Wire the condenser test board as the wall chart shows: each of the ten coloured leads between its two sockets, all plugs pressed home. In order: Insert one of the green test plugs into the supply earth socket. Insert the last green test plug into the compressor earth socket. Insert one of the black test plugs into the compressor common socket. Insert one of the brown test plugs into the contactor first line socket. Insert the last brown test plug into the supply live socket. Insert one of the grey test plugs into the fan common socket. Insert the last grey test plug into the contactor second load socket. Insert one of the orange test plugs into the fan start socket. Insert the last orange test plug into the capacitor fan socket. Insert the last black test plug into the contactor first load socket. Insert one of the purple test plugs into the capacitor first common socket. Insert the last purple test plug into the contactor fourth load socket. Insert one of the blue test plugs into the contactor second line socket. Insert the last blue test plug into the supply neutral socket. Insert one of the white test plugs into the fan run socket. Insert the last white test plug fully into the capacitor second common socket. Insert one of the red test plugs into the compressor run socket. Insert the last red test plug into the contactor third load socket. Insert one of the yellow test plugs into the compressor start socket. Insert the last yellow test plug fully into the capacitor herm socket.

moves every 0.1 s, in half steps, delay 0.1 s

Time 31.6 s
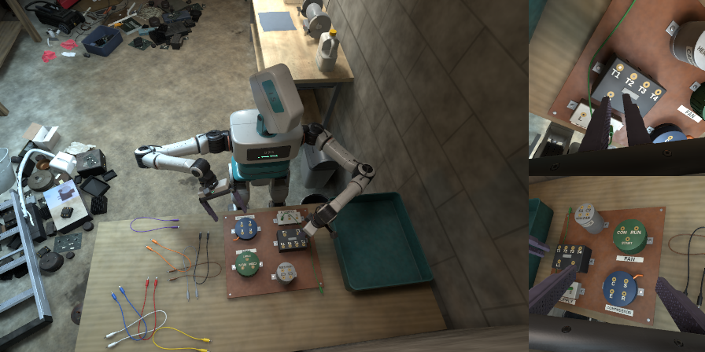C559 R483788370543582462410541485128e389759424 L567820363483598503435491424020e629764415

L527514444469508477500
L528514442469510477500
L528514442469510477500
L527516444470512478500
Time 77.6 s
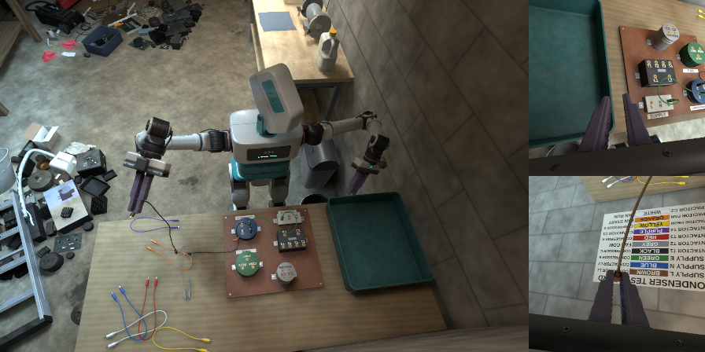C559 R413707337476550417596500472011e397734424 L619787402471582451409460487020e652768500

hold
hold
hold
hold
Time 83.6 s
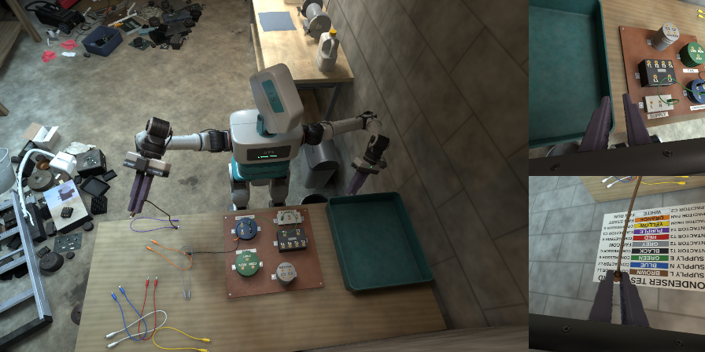C559 R413707337476550417596500472011e397734424 L619787402471582451409460487020e652768500

hold
hold
hold
hold
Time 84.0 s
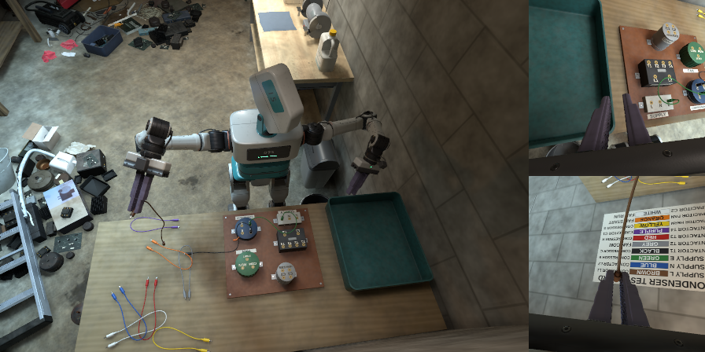C559 R413707337476550417596500472011e397734424 L619787402471582451409460487020e652768500

hold
B500500501
B500500507
B500500517
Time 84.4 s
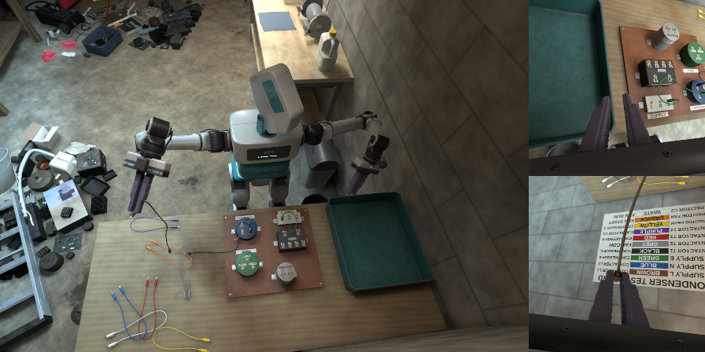C559 R413707337476550417596500472011e397734423 L619787402471582451409460487020e652768500

B500500528
R503500499 L502500501 B500500539
B500500548
R503500499 L501500503 B500500556
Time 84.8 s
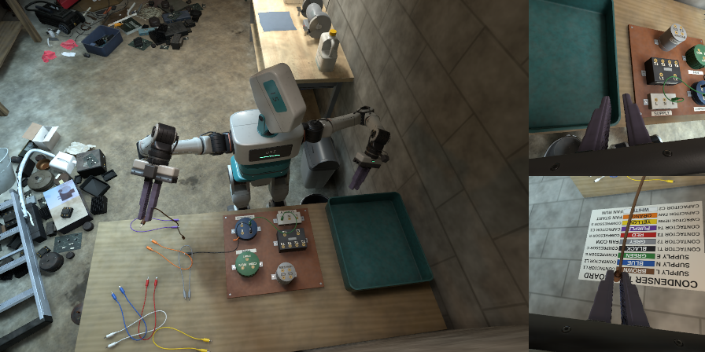C559 R428707327484550415598500482011e404734409 L627787413476582448411460478020e648768516

R503500499 B500500564
B500500569
B500500573
B500500575
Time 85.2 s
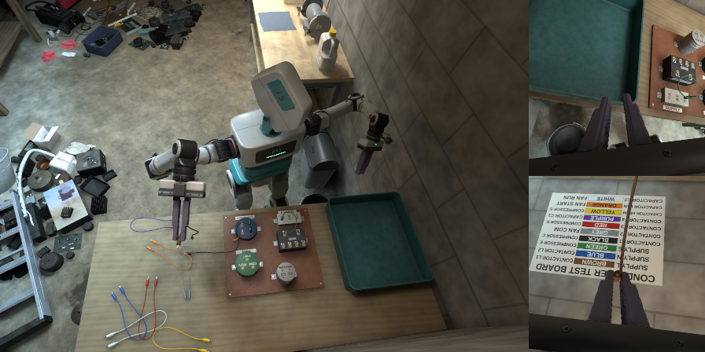C559 R456707314499550413600500499011e416734393 L636787433485582445416460463020e640768536

B500500576
B500500575
B500500572
B500500567
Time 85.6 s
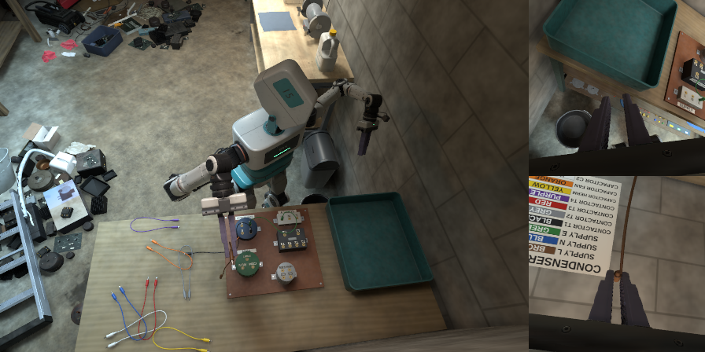C559 R496707304519550416597500522011e439734371 L643787462499582443427460444020e623768563

B500500561
B500500553
B500500544
B500500535
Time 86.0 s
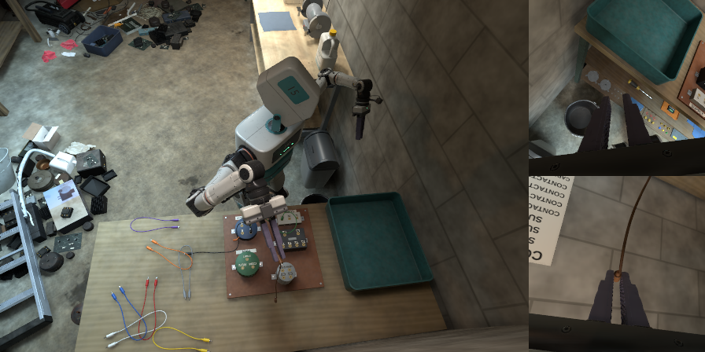C559 R529707303535550421591500541011e460734358 L644787487510582443439460432020e604768582

R498500499 L501500498 B500500525
B500500513
R496500498 L501500498
hold
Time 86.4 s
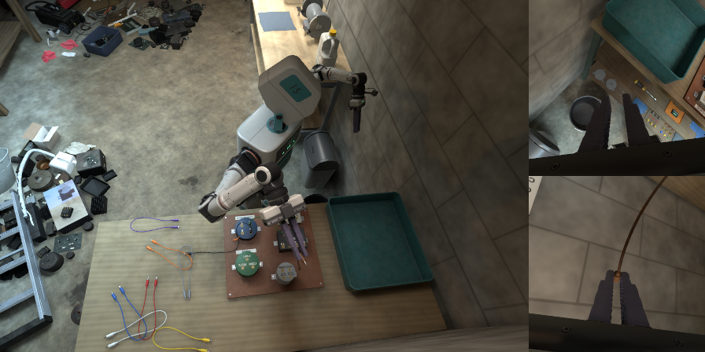C559 R543707305542550424588500548011e470734354 L642787497514582444445460427020e596768588

hold
hold
hold
hold
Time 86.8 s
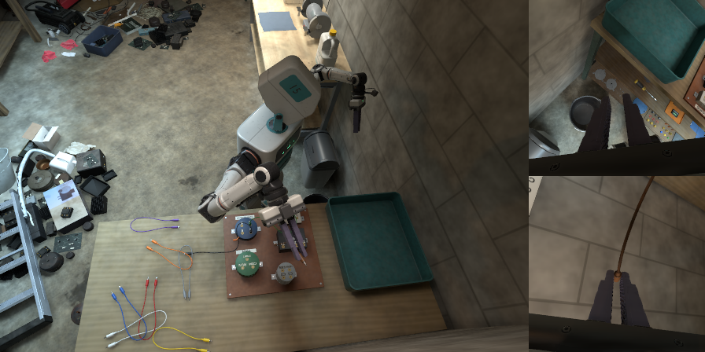C559 R542707305542550424588500548011e470734354 L643787496514582444445460427020e596768588

hold
R525506489497496507500
R550512476495492515500
R573518465493486525500
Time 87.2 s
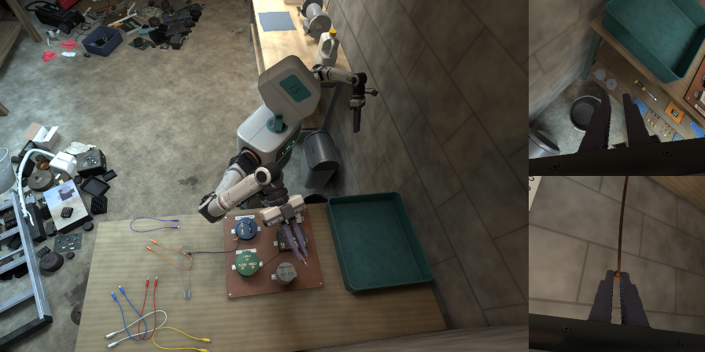C559 R546708303541551424587504550011e473732354 L642787497514582444445460427020e596768588

R586522460488482532500
R589526457487480534500
R590526455487478534500
R591526457489478535500
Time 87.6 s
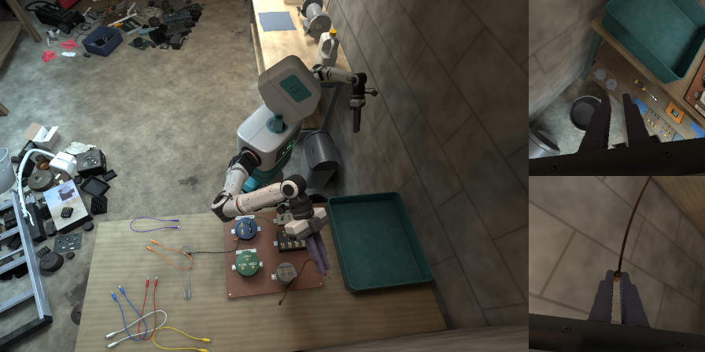C559 R565713294539555426575528560011e488728354 L642787496514582445445460427020e596768588

R591528457489478535500
R589532457489478535500
R584540459489478535500
R571558468489476535500
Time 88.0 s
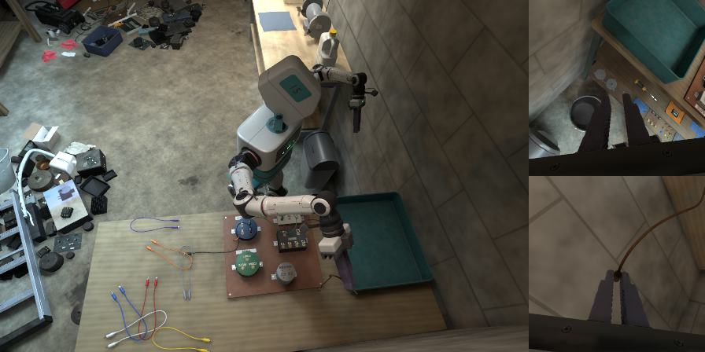C559 R582719286536560428556548567011e504726356 L642787497514582445445460427020e596768588

R553576480489476535500
R527590499491476535500
R506596520493476536500e468530475
R488592543493476536500e450522474
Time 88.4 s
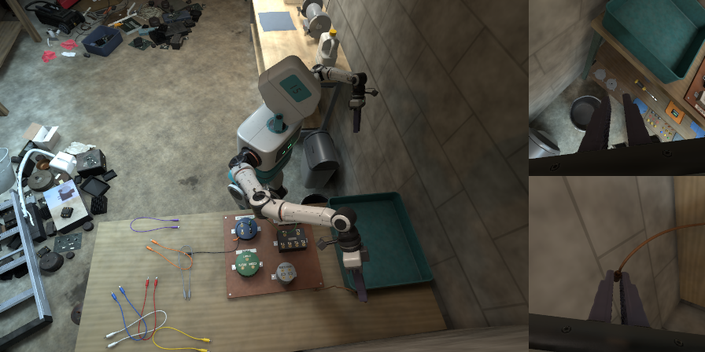C559 R595735281531563429528565571011e514730356 L643787496514582445445460427020e596768588

R479582563494476537500
R476574574497476536500
R474570578499476537500
R474568578498478539500
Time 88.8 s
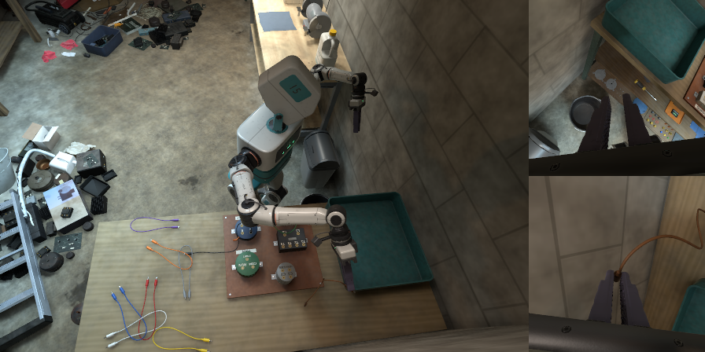C559 R591754294527567430495573568011e503735351 L642787497514582444445460427020e596768588

R474568578496478538500
R473568580496476538500
R473566580499476537500
R474566578499478537500
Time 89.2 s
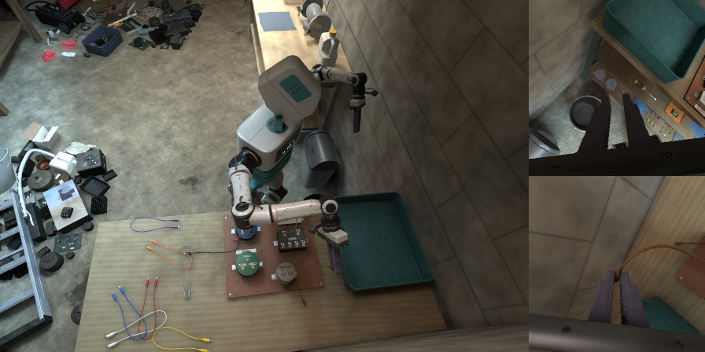C559 R584772314519571432459569560011e498737350 L642787496514582444445460427020e596768588

R474566578499478537500
R476566579499476537500e518496504
R476566579499476537500e524492506
R474564578499478537500
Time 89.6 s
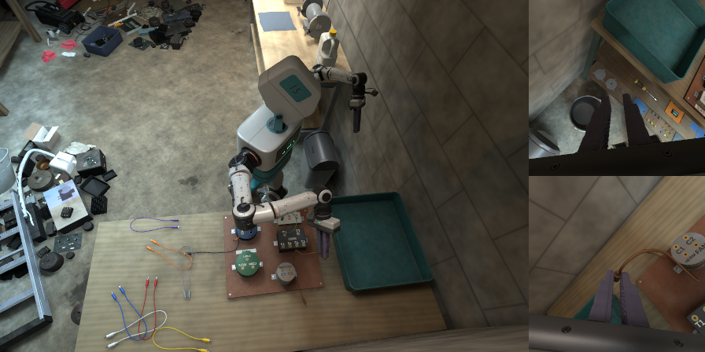C559 R579785329512573433435557550011e500737350 L642787496514582444445460427020e596768588

R474566578501478538500
R474566578501476538500e546490514
R474566578499476537500e554482522
R474564578500478535500e563488526
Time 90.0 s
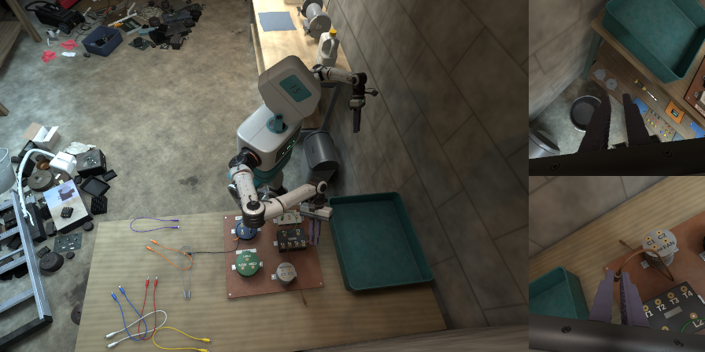C559 R573800346503575434413535535011e508736352 L642787496514582445445460427020e596768588

R475566576502478536500e569484533
R476564573502480534500e572492534
R478560565502484529500e568512528
R485554544503488519500e551522518
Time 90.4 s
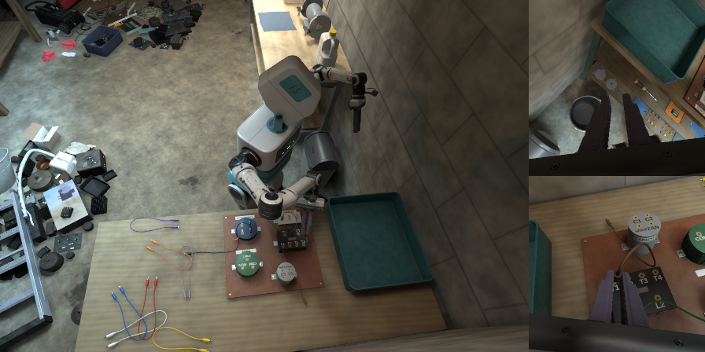C559 R567816365494574433402507518011e528734361 L642787497514582445445460427020e596768588

R492546523502492510500
R496534509
R501522503
R500512500
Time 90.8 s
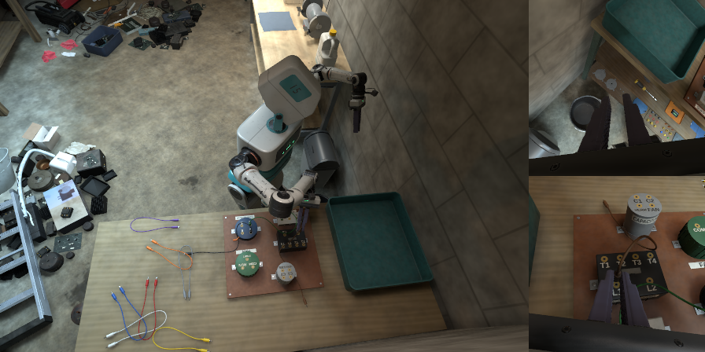C559 R565824370492573433401500513011e532738362 L642787496514582445445460427020e596768588

R500504500
hold
hold
hold
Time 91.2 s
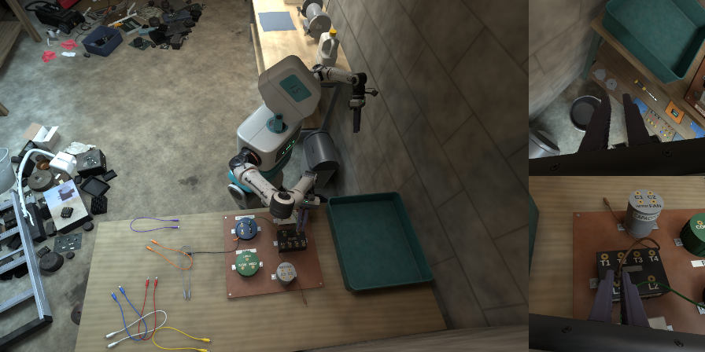C559 R565826370492574433401501513011e533739362 L642787496514582444445460427020e596768588

R498502499499500502500
R495504498
R495508498
R498508499
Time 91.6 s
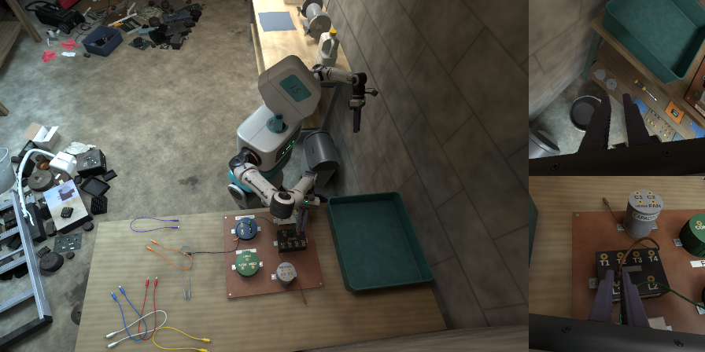C559 R564826369491573433401500513011e533739362 L643787497514582444445460427020e596768588

R500508500
R500510500
R500512500
R500512500
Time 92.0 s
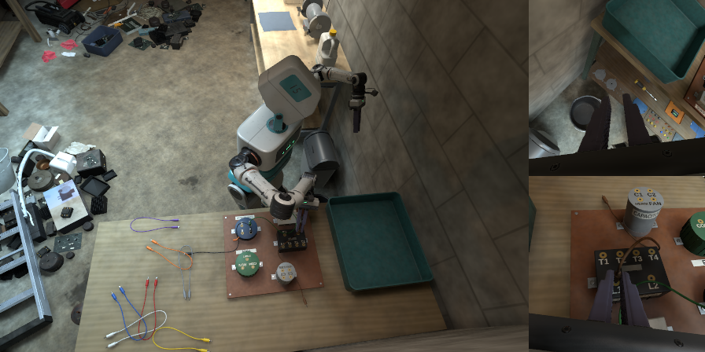C559 R564828369491573433401500513011e533740361 L642787497514582444445460427020e596768588

R499516502
R499522502
R499526502
R500518500
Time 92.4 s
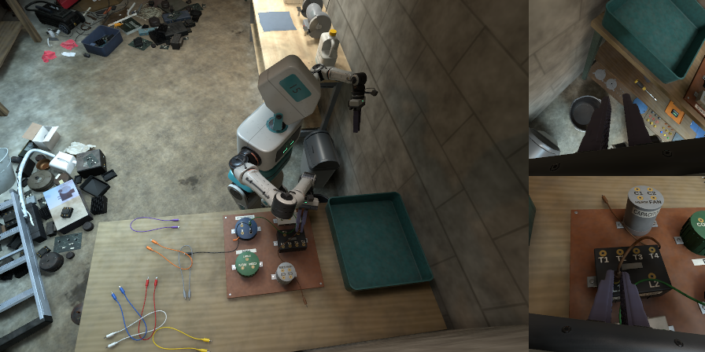C559 R564830370491573432401500513011e535742362 L642787497514582444445460427020e596768588

R499520502
R501526503
R501530503
R501502498504500500500
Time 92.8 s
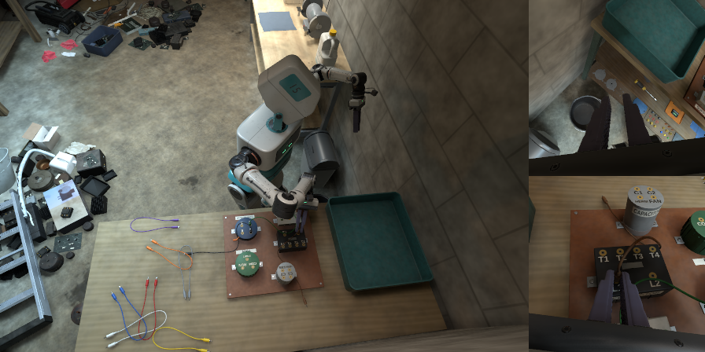C559 R564830370491571430401500513012e537743363 L642787497514582444445460427020e596768588

hold
hold
hold
hold
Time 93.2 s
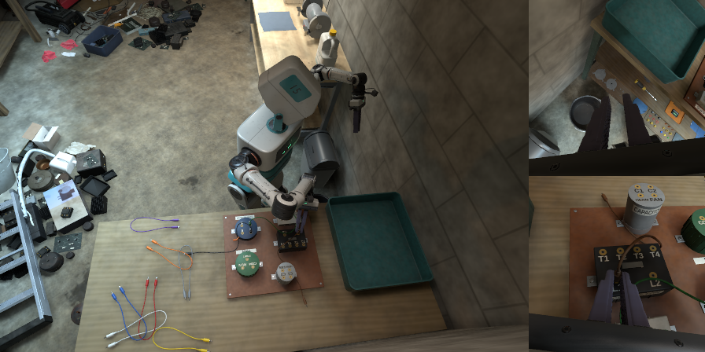C559 R564830370491573432401500513011e535742362 L642787496514582444445460427020e596768588

hold
R500500500500498500500
hold
R500500500503498499500
